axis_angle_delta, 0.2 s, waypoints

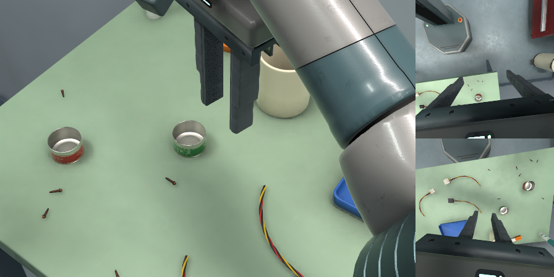R 647 135 183, 0 -1 -100, 28 96 0, 40. L 378 427 213, 0 0 -100, 0 100 0, 128. Camera 253 -146 709, 50 39 -77, 60 -80 -1

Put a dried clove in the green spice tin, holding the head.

right position: -0.5 1.6 -1.9; rotation: 0.03 0.03 -1.00 11.0; gripper: 1.8
left position: 0.0 0.0 0.0; rotation: 0.72 -0.69 0.00 0.1
